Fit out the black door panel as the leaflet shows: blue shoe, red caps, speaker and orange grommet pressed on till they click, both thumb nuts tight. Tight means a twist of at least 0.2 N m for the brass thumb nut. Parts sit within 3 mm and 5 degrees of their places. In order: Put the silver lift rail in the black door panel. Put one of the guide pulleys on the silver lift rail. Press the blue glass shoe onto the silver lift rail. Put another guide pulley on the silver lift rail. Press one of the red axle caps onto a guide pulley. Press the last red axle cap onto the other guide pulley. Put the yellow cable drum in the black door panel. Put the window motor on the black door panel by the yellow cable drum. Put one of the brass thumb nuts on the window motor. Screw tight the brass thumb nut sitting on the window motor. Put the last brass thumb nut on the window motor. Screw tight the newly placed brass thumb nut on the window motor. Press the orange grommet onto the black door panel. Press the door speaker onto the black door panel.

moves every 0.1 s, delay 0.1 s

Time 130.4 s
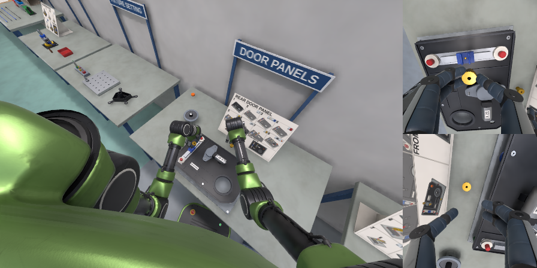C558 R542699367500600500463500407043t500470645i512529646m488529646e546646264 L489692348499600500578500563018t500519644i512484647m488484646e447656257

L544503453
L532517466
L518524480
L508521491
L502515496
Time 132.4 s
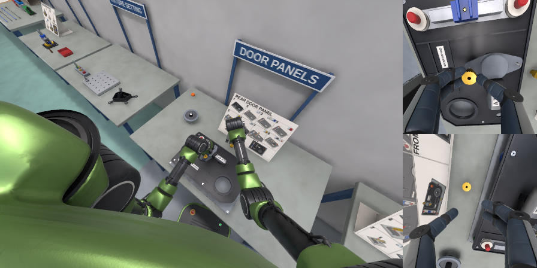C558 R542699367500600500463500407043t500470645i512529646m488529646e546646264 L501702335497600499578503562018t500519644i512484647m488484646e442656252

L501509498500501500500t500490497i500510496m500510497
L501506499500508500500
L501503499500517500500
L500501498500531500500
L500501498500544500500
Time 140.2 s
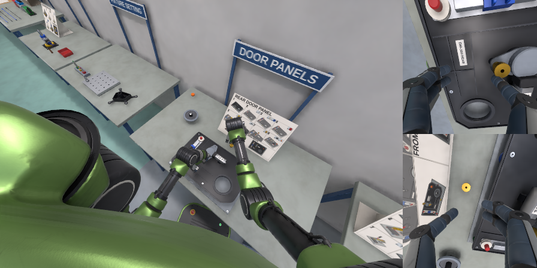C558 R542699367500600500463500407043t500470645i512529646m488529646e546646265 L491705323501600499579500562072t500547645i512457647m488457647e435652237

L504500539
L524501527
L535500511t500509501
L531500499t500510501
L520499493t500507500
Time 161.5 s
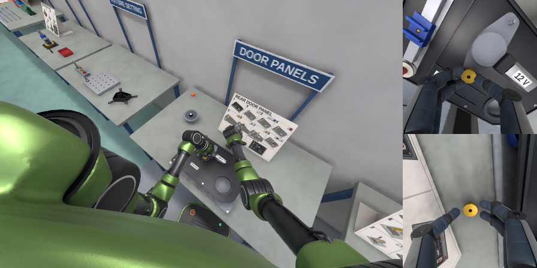C558 R549725366500600500430500429036t500473645i512526647m488526647e545642272 L501706334500600499599500489014t500516644i512482646m488487645e447656259

hold
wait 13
Rt500503500i500496500m500496500 Lt500475488i500527487m500515494
Rt500505500i500495500m500495500 Lt500490496i500511496m500506498
Ri500495500m500495500 Lt500501500i500499500m500499500
Rt500505500i500495500m500494500 Lt500502500i500498500m500498500
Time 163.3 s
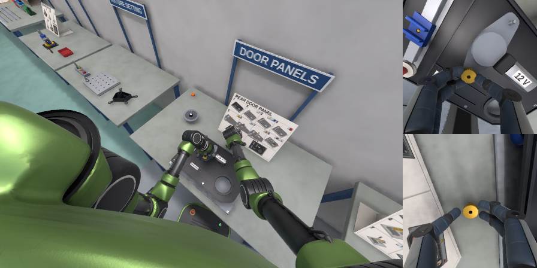C558 R549725366500600501430500429029t500476645i512522647m488522647e546642272 L501706334500600499599500489016t500517644i512481646m488487646e447656259

Rt500505500i500495500m500495500 Lt500502500i500497500m500497500
Rt500505500i500495500m500494500 Lt500503500i500496500m500497500
Rt500505500i500494500m500494500 Lt500509500i500493500m500488500
Rt500502499i500497499m500498499 Lt500511500m500487500
Rt500507497i500494497m500495497 Lt500507500m500489500
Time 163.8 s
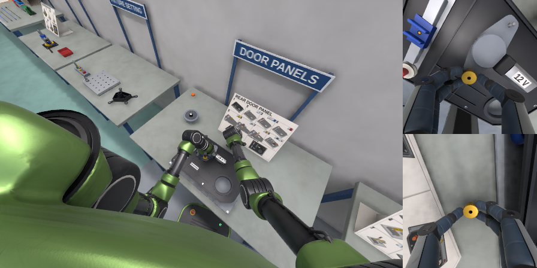C558 R549725366500600500430500429019t500481646i512518647m488517648e546642272 L501706334500600500599500489035t500527645i512474646m488475646e447656259

Rt500512495i500491496m500491496 Lt500502501m500496501
R500498498t500513495i500490496m500490496 Li500499501
R500489499 L500500499500498500500
R500478499 L500500499500494500500m500501500
R500465500500501500500 L500500499500487500500
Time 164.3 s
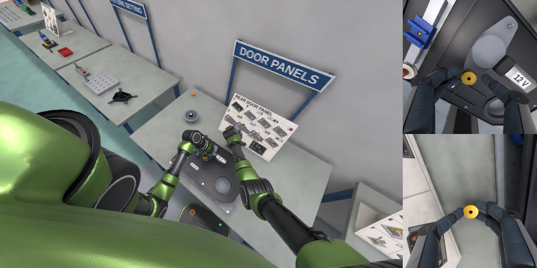C558 R549723366500600501430500429017t500482645i512517646m488516646e546642270 L501706334500600499600500491040t500529646i512472647m488471647e447656258

R499457501500504500500 L500499498501480500500
R495457507502514500500 L500499498501474500500
R491461515503526501500 L500499498501472500500
R486470523505538502500 L501499499500474500500
R484480527507545503500 L500499500500479500500
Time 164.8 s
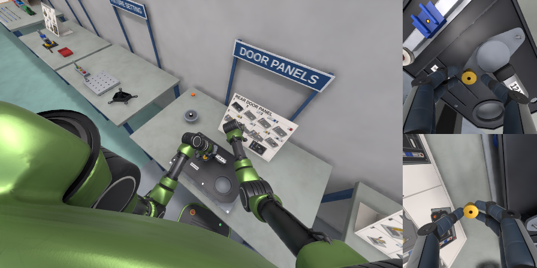C558 R547709369499600503418501442017t500482645i512517646m488516646e544640274 L501706335500600500598500520040t500529646i512472647m488471647e444656254

R483486528509549505500 L500490500500486500500
R483489527511550506500 L498479502501494500500
R484490524513550509500 L488472505501505499500
R486491519514550510500 L473473508501515500500
R487491512514550512500 L457484512500526500500
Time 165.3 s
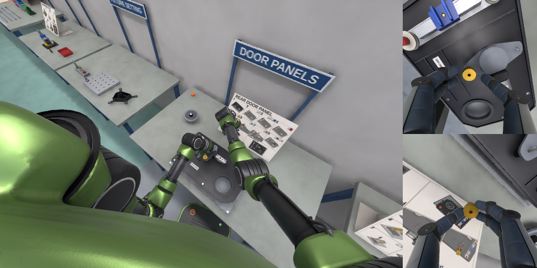C558 R540704380497598518400496506017t500482645i512517646m488516646e539626289 L500700335500600500595500531040t500529646i512472647m488471647e444656253

R488491507513550512500 L447496515500533500500
R490492503511549513500 L450505515500531500500
R491493499508549513500 L459507512500526500500
R492493496505548514500 L475505507500516500500
R493493492502548515500
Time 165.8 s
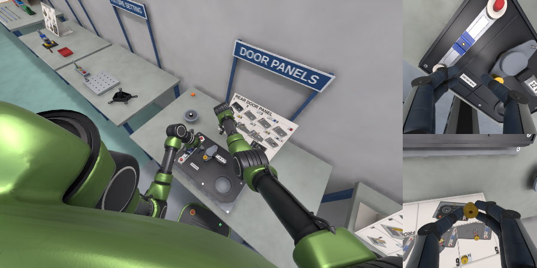C558 R536701384500594535429475566017t500482645i512517646m488516646e538622293 L481699341501600500600499493040t500529646i512472647m488471647e448656258

R493493490500548515500 L496500500500503501500
R494493489499548515500
R493493489497549513500
R493493488496549512500
R490493486493549511500
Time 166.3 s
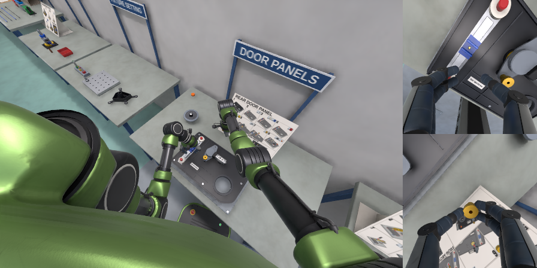C558 R533699381506594534491467594017t500482645i512517646m488516646e540620295 L479699342500600500599500489040t500529646i512472647m488471647e448656259

R488492481490550511500
R485491475487550511500
R483490468486550511500
R479490461486550511500
R477490456488550511500
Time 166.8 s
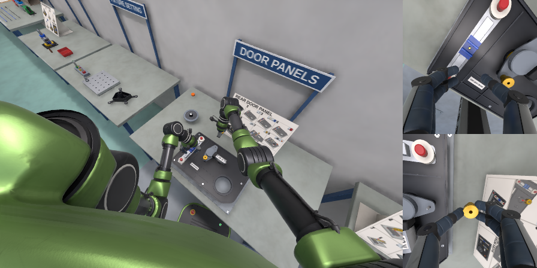C558 R527696372509599514558484580017t500482645i512517646m488516646e543624292 L479699341500600500599500489040t500529646i512472647m488471647e448656258

R476494455491547510500
R478500458493542508500
R485508469496530506500
R492514482
R497514493
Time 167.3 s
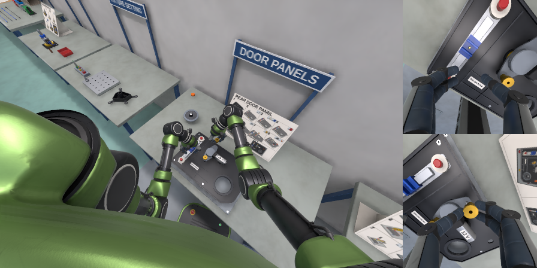C558 R518696356501600500594500534017t500482645i512517646m488516646e545639276 L479699342500600500599500489040t500529646i512472647m488471647e448656259

R500511498
R500507499
hold
hold
hold
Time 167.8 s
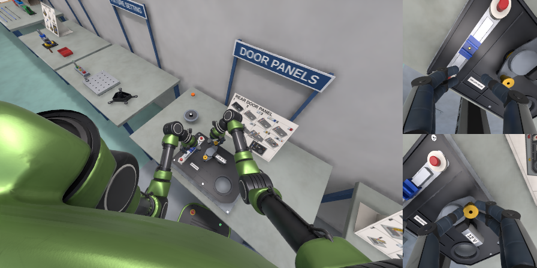C558 R518700355500600500595500532017t500482645i512517646m488516646e545639275 L479699342500600500599500489040t500529646i512472647m488471647e448656259

hold
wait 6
R501499498
hold
hold
hold
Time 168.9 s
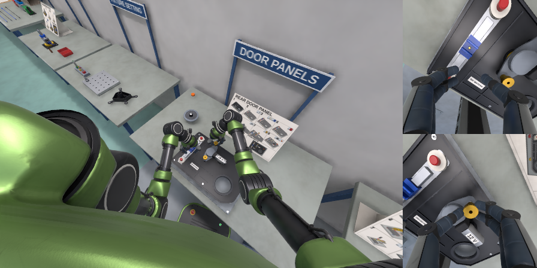C558 R518700355500600500595500533017t500482645i512517646m488516646e545639275 L479699342500600500599500489040t500529646i512472647m488471647e448656259

R501504497501500499500
R502508496503500498500
R501511496
R501510497
R501509498
R501508499500502500500
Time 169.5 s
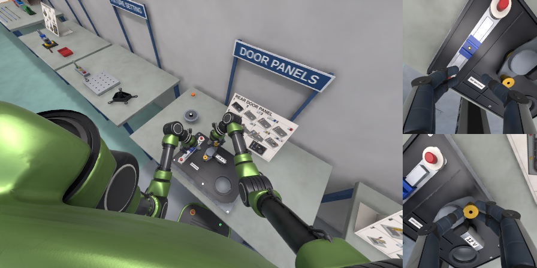C558 R518703355502600502595498532017t500482645i512517646m488516646e545641274 L479699342500600500599500489040t500529646i512472647m488471647e448656259

R500506499500508500500
R500503499500517500500
R501501499500531500500
R501500499500545500500
R501500499500558500500
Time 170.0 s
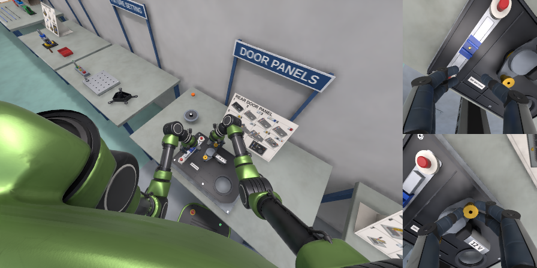C558 R518705355502600501600498505017t500482645i512517646m488515646e545643269 L479699342500600500599500489040t500529646i512472647m488471647e448656259

R501500500501565500500i500490496m500492498
R501500500501568500500
R501500500501566500500
R501500500501556500500
R501500500502543500500
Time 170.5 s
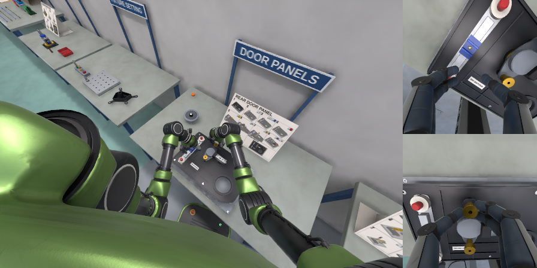C558 R518705356503600498567497426017t500482645i512516646m488515646e545649258 L479699342500600500599500489040t500529646i512472647m488471647e448656259

R501500500502526500500
R501500499501513500500
hold
hold
hold
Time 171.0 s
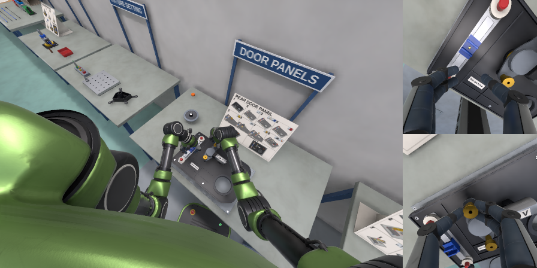C558 R518705356502600499548498412017t500482645i512517646m488515646e544650256 L479699342500600500599500489040t500529646i512472647m488471647e448656259

hold
Rt500506498i500495499m500496499
R501499499t500500501i500499500m500499500
Rt500498500i500501500m500501500
R501498499t500497500i500503500m500503500
R502495499500494500500t500497500i500504500m500504500
R502493499500487500500t500492500i500508500m500510500
R503491499500478501500t500484500i500516500m500518500
R503491499500470501500t500479500i500521500m500522500
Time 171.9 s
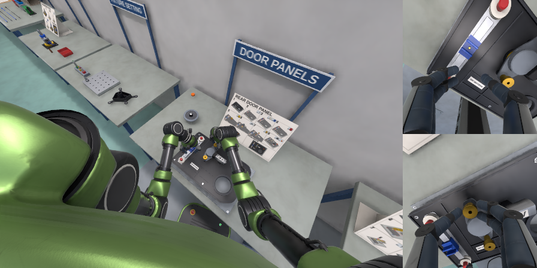C558 R518703355503600499558497418037t500472645i512526647m488526647e544649257 L479699342500600500599500489040t500529646i512472647m488471647e448656259

R504492500501465501500
R503495500501462501500
R504497500500462501500t500497500
R504498500500462501500i500502500
R504498500500462501500
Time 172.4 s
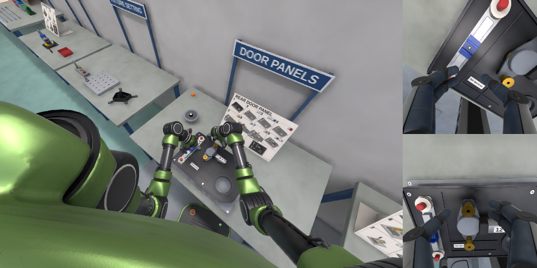C558 R520702356502600500588498452069t500456645i512542647m488542647e546647262 L479699342500600500599500489040t500529646i512472647m488471647e448656259

R504498500500462501500
R503498500499461501500
R504499500499461501500
R504502500499462501500
R504506500499464501500
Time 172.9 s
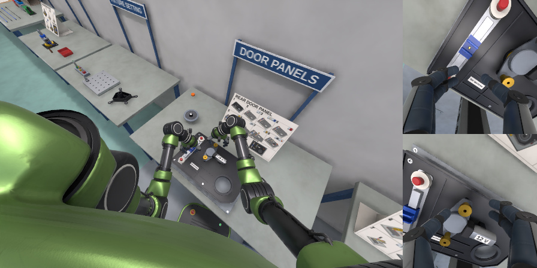C558 R521701356501600501600499504069t500456645i512543647m488542647e547642271 L479699342500600500599500489040t500529646i512472647m488471647e448656259

R504507500499474501500
R505507500
hold
R503502499
hold
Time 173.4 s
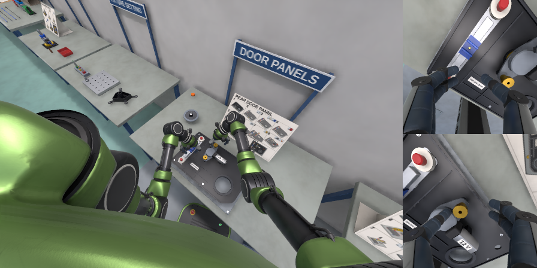C558 R523704356500600499595500532069t500456645i512543647m488542647e547639276 L479699342500600500599500489040t500529646i512472647m488471647e448656259

hold
hold
R505499512
R510499524
R523499525
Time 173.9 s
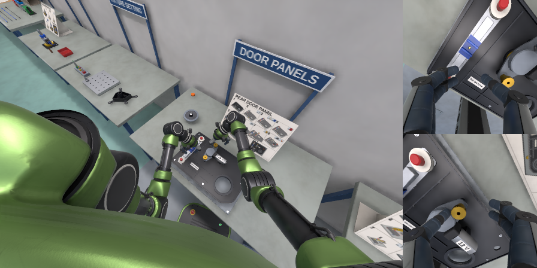C558 R524704361500600499595500532071t500454645i512543647m488542647e547636280 L479699342500600500599500489040t500529646i512472647m488471647e448656259

R533499514
R534500491
R525500472t500503500
R505501462t500503500
R484500464
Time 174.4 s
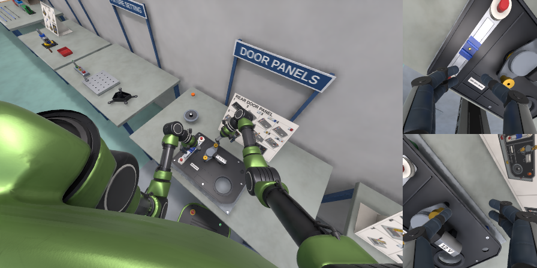C558 R533704356500600500595500531066t500459645i512543647m488542647e550638277 L479699341500600500599500489040t500529646i512472647m488471647e447656258

R469500483t500498500
R465500504500499499500t500496500 L499500499
R477500524t500496500
R495500534
R517499529
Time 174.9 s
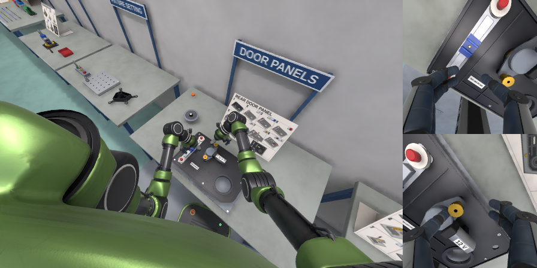C558 R525705361501600499595500532072t500454645i512543647m488542647e548636280 L480699342500600500599500489040t500529646i512472647m488471647e449656259

R532499514
R533499490
R525499471t500502500
R504500461t500502500
R483500465
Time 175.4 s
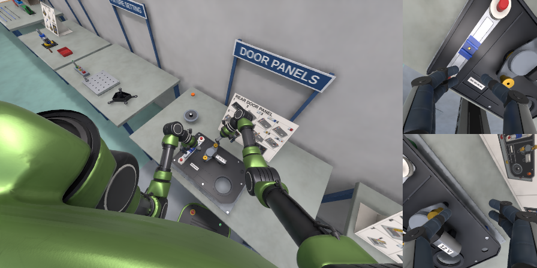C558 R533705356500600500595500532067t500458645i512543647m488542647e550638277 L479699341500600500599500489040t500529646i512472647m488471647e447656258

R468500484t500498500
R465500505t500497500
R478500524
R496499534
R518499528
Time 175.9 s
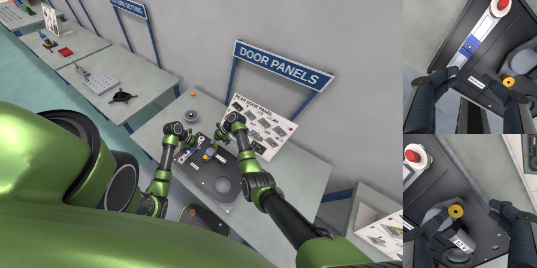C558 R524705360501600499595499532072t500454645i512543647m488542647e547636280 L480699342500600500599500489040t500529646i512472647m488471647e449656259

R532499513t500502500
R533499490
R524499471t500503500
R504500462
R484500465
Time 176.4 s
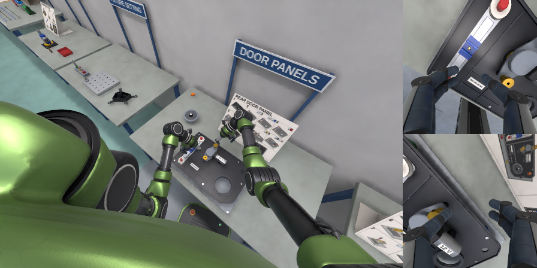C558 R533705358500600500595500531067t500458645i512543647m488542647e550638277 L479699341500600500599500489040t500529646i512472647m488471647e448656258

R469500484
R465500504t500497500
R477500524t500497500
R495499534
R517499529
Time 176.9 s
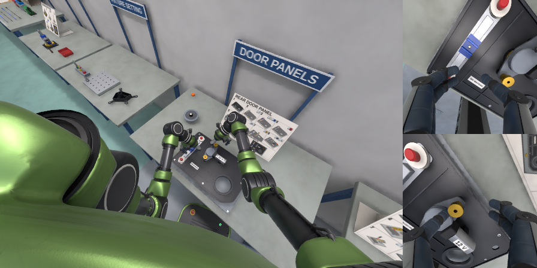C558 R524705360501600500595499532072t500454645i512543647m488542647e547636280 L480699342500600500599500489040t500529646i512472647m488471647e449656259

R532499514
R534499490
R525499471t500503501
R504500461
R484500465
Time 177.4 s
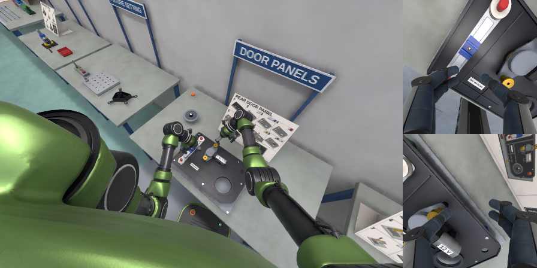C558 R533705356500600500595500532067t500459646i512543647m488542647e550638277 L479699341500600500599500489040t500529646i512472647m488471647e447656258

R469500484t500498500
R465500503t500497500
R473500511t500498499
hold
hold
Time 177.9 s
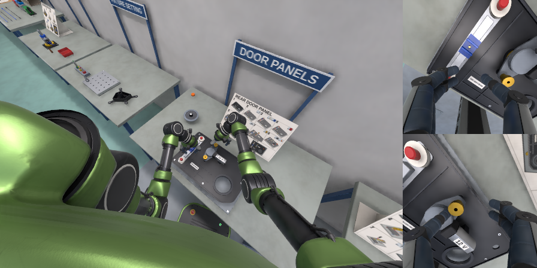C558 R523705357501600500595500532069t500456645i512543647m488542647e547638276 L479699342500600500599500489040t500529646i512472647m488471647e448656259

Rt500499500
hold
hold
R500499498
R500499501
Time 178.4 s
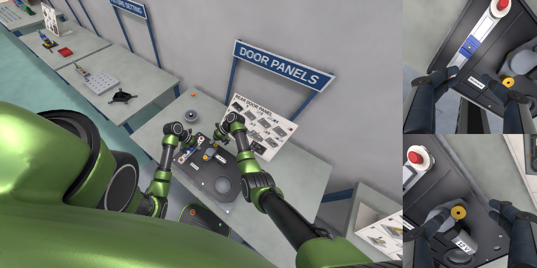C558 R523705357500600500595500532070t500456645i512543647m488542647e547639277 L479699341500600500599500489040t500529646i512472647m488471647e448656259

R505498512
R511498523
R523497523
R532498513t500502500
R532499492t500505500
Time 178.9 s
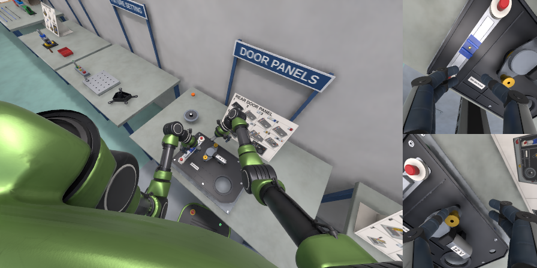C558 R528705363500600500595500532075t500451645i512543647m488542647e549633284 L479699341500600500599500489040t500529646i512472647m488471647e449656259

R525500473t500507500
R506500462
R486500463
R471499483
R467500504t500496501
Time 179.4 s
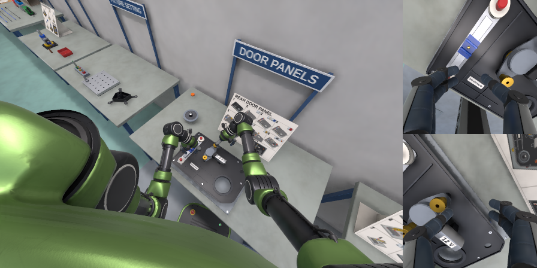C558 R529705354500600500595500532066t500459645i512543647m488542647e548641274 L479699342500600500599500489040t500529646i512472647m488471647e447656259

R478500524t500497500
R495500533t500497500
R516500528
R531499514t500502500
R533499491t500503500
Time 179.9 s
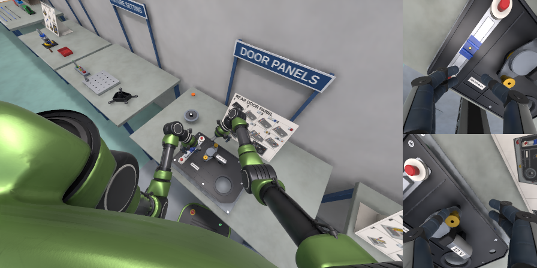C558 R530705363500600500595500532073t500452645i512543647m488542647e549633283 L480700341500600500599500489040t500529646i512472647m488471647e449656258

R525498473t500505500
R506500462
R486500464
R471500483
R467500504t500495500
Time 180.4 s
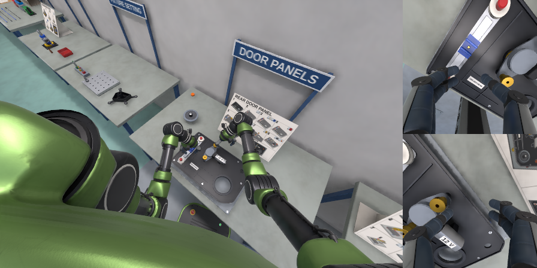C558 R528705355500600500595500532067t500458645i512543647m488542647e549641274 L479699342500600500599500489040t500529646i512472647m488471647e447656260

R478500524
R495500533t500497500
R516499528
R531499513
R533499490
